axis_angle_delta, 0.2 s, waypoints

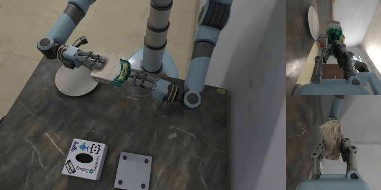R 517 -146 894, 14 99 0, -4 1 100, 30. L 539 -30 889, -14 -99 1, -3 2 100, 2. Camera 833 59 1400, -43 -5 -90, -22 97 5

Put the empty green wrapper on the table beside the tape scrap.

right position: 0.1 0.5 0.1; rotation: 0.91 -0.38 -0.19 0.1; gripper: 2.2
left position: 0.0 0.0 0.0; rotation: -0.02 -0.91 -0.40 0.1; gripper: 0.0
